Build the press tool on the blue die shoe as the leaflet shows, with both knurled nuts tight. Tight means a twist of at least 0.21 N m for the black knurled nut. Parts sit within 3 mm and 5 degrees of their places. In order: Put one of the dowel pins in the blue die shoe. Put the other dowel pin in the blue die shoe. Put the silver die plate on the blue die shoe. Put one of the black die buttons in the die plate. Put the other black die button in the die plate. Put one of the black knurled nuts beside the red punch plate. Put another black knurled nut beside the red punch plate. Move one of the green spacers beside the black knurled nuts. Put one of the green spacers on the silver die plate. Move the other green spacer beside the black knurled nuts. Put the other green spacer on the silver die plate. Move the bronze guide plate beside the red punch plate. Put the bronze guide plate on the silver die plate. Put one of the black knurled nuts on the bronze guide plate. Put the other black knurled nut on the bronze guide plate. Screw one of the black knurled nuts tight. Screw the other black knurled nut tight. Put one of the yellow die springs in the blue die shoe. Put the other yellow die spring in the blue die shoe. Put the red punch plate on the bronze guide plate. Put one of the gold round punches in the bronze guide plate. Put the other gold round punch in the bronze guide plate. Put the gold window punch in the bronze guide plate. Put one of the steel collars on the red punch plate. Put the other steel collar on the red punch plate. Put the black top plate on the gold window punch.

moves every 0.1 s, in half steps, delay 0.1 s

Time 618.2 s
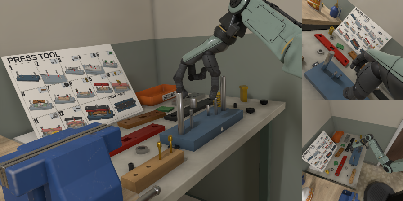C514 R533551449496600499411497546066t519513649i531598650m508599650r486549580e581525361

R452500479500490500500 B500500475
R452500477500490500500 B500500475
R452500477500490500500 B500500476
R452500479500490500500 B500500476
R452500479501490502500 B500500476
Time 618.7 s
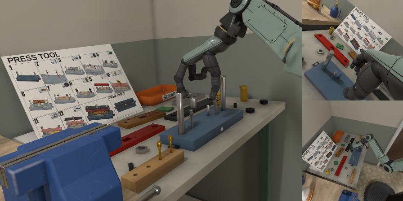C514 R533552449496600499411497546066t519513649i531598650m508599650r486549580e582525361

R454500478501490502500 B500500476
R454500478498492501500 B500500476
R452498479498492501500 B500500476
R455498480500490500500 B500500477
R455500480500490500500 B500500478
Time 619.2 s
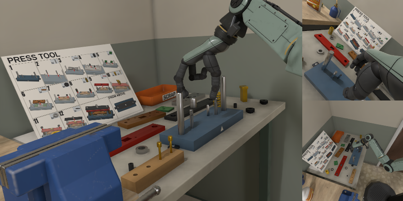C514 R533551449496600499412497547066t519513649i531598650m508599650r486549580e583525361

R455500480501490502500 B500500478
R457500479501492502500 B500500478
R457500479500492500500 B500500479
R457500481500492500500 B500500479
R458500483498492501500 B500500480
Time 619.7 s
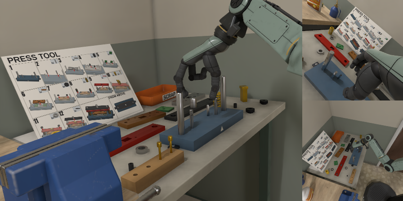C514 R533552449496600499412497546066t519513649i531598650m508599650r486549580e584525361

R460500482498492501500 B500500481
R460498482501492502500 B500500482
R462500481501492502500 B500500482
R465500482500492500500 B500500482
R467500483500492500500 B500500483
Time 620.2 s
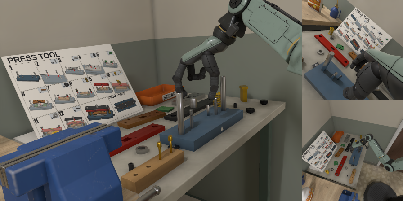C514 R532551449495600499411496546066t519513649i531598650m508599650r486549580e585525362

R466500486500492500500 B500500485
R466500486500494500500 B500500486
R468500485501494502500 B500500486
R472500485499494503500 B500500486
R475498486498494501500 B500500488
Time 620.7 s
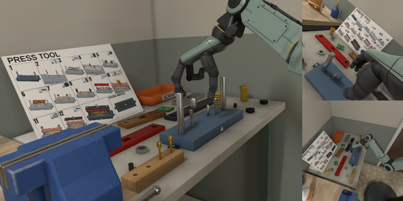C514 R532552448496600499411496545066t519513649i531598650m508599650r486549580e586525362

R474498489500496500500 B500500489
R474500489500496500500 B500500490
R478502489500496500500 B500500490
R481500491500496500500 B500500491
R484500492500496500500 B500500492
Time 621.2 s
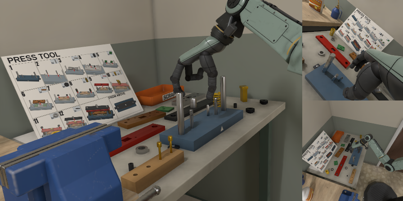C514 R531551448495600499411496545066t519513649i531598650m508599650r486549580e586525362

R484500492500496500500 B500500494
R484500493 B500500495
R485500495500498500500 B500500496
R490500496501496502500 B500500497
R491500495 B500500498
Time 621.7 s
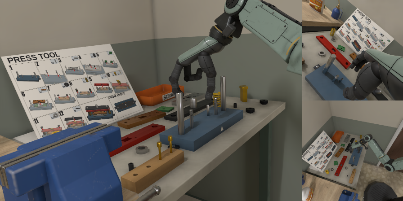C514 R530551447496600499411497545066t519513649i531598650m508599650r486549580e586525362

R494500496
R495500498
R497500499
R497500499
R497500499500498500500
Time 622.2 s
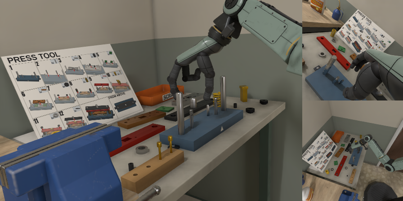C514 R528552447495600499410496544066t519513649i531598650m508599650r486549580e586525362

R499500498
hold
hold
hold
B505500500
B513500500
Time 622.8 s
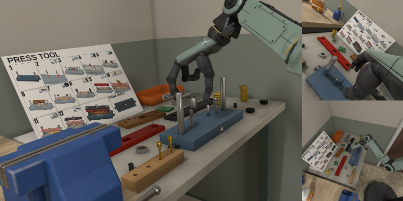C514 R528552447495600499410496543066t519513649i531598650m508599650r486549580e586525362

B523500500
B533500500
B542500500
B548500501
B553500501
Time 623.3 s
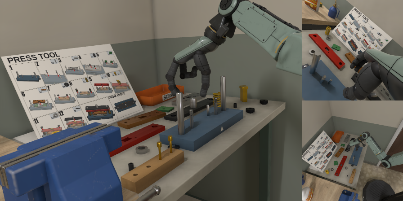C514 R528551461495600499410496543066t519513649i531598650m508599650r486549580e585525376

B557500501
B559500500
B559500500
B557500501
B553500501
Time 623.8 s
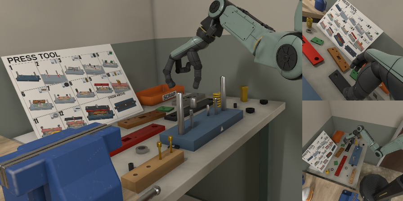C514 R527552492495600499410496543066t519513649i531598650m508599650r486549580e585525407

B547500501
B540500500
B532500500
B522500500
B512500500
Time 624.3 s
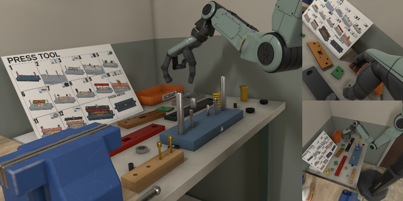C514 R526552516495600499410496543066t519513649i531598650m508599650r486549580e584525432

hold
hold
hold
hold
hold
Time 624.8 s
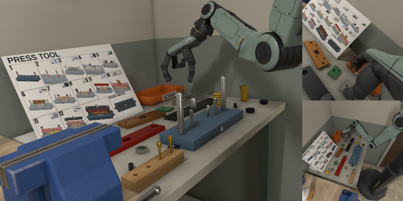C514 R526551519495600499410496543066t519513649i531598650m508599650r486549580e584525435

hold
R499498498e499508503
R499496498e499516507
Re497524510
Re496526512
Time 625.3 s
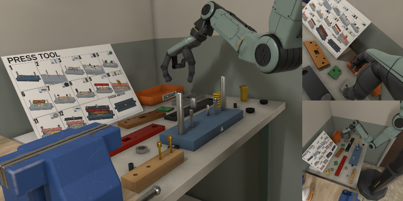C514 R526551519495600499410496543066t519513649i531598650m508599650r486549580e584526435

R501500502e496526512
Re496524512
R500500500e497520510
Re498512505
hold
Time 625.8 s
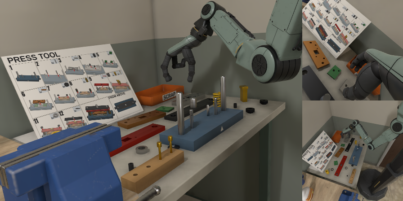C514 R526551519495600499410496543066t519513649i531598650m508599650r486549580e583533438

R500500500
hold
hold
R511492517501504497500
R523490536503508497500
R538506560504514494500
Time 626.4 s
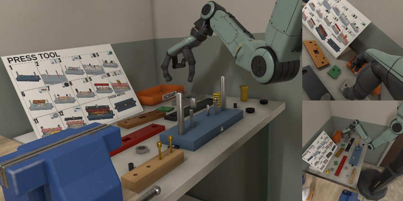C514 R527551520496600499410496544066t519513649i531598650m508599650r486549580e583533439

R549526577507518491500
R554534584509520490500
R554536584509520490500
R552534578510520492500
R545532568510516494500
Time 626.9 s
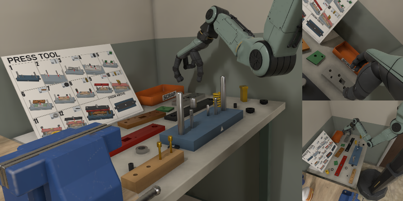C514 R541558543504600505419500559066t519513649i531598650m508599650r486549580e585529448

R530532546507510495500
R514532523505506496500
R505522507
R501510502
hold
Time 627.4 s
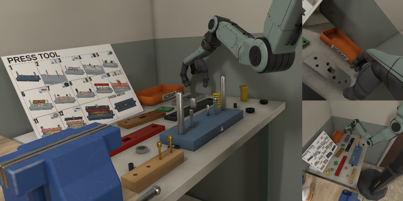C514 R547565552508599509424500565066t519513649i531598650m508599650r486549580e586528450

hold
hold
R502520499
R503540501
R503544503
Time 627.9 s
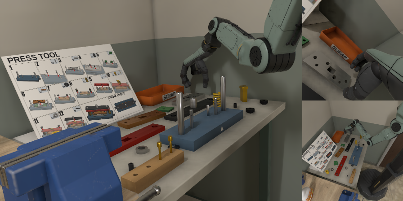C514 R547567552508599509424500565066t519513649i531598650m508599650r486549580e586529449

R504536505
R503528503
R503518501
R502510499
hold
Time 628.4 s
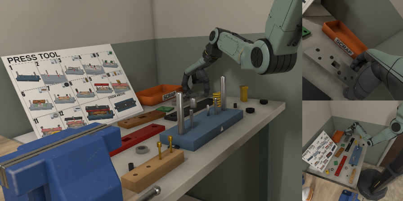C514 R548576553508599509424500565066t519513649i531598650m508599650r486549580e586529448

R500502500500502500500
Rt500502500i500498500m500498500
Rt500505500i500495500m500495500
Ri500495500
Rt500505500i500495500m500495500
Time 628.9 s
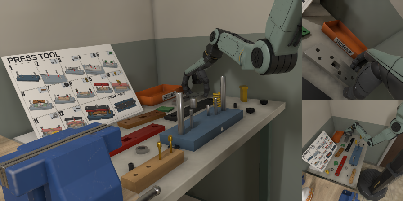C514 R548576553508599509424500565063t519515649i531597650m508597650r486549580e586529448

Rt500504500i500495500m500495500
Rt500499500i500495500m500495500
Ri500495500m500501500
Rt500506499i500498499m500497499
Rt501519498i499492499m500492498r500500497
Rt502529495i499487498m500486497r500500496
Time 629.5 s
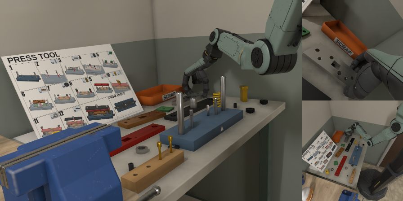C514 R548576553508599509424500565055t519518649i531592650m508592650r486549580e586529448

Rt502530494i499485498m500485496
Rt502531493i499483497m499483496r500500497
R500498500501500497500r500500497
R499496498505500496500r500500497
R499492498505500496500r500501497
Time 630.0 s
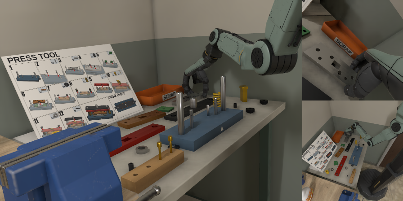C514 R548576553509599511424500565052t519520649i531591650m508591650r486549573e586530447

R499490498505500496500m500484495r500501497
R497486499505500496500
R497484499505498496500i498484497r500501497
R497482497508498493500
R496480495510500492500
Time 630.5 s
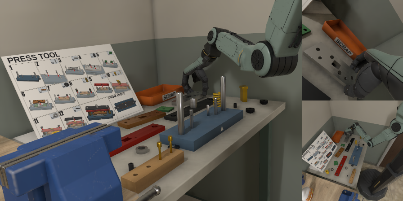C514 R548574553513598515424500565052t520520649i531591650m508591650r486550569e586530446

R494476496508498494500r500501498
R491478499508494494500
R488484503508492493500
R489488505507490495500
R489486505505490496500
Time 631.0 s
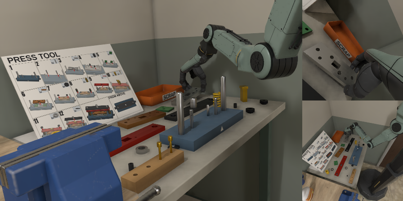C514 R545570553518595524420500560052t520520649i531591650m508591650r486551567e584531444

R488486503505490496500
R486486503507488495500
R486488502507490497500
R487488501506490498500
R487488501505490496500
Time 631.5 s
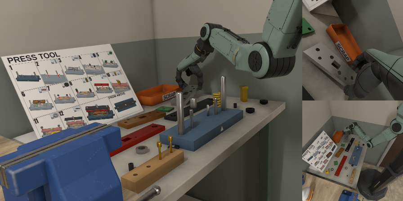C514 R542568555519593530415500553052t520520649i531591650m508591650r486551567e583531444

R487486501507490497500
R487486501507490497500
R487488501506490498500
R487488501506490498500
R487488499507490497500
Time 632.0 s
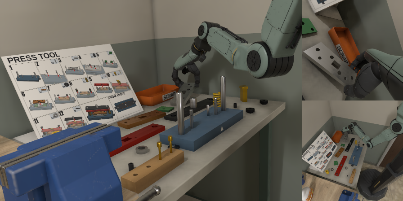C514 R539565555518591537411500545052t520520649i531591650m508591650r486551567e582531444

R487488499507490497500
R488488498506490498500
R488488498506490498500
R488488498507490497500
R488488496507490497500
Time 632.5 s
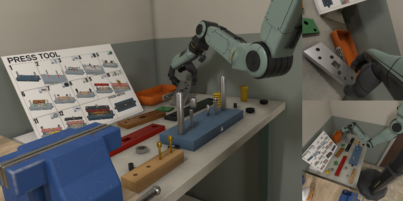C514 R535563556517588544407500536052t520520649i531591650m508591650r486551567e581531444

R488488496506490500500
R490488496506490500500
R490490496506490498500
R490490496506490498500
R490490496506490500500
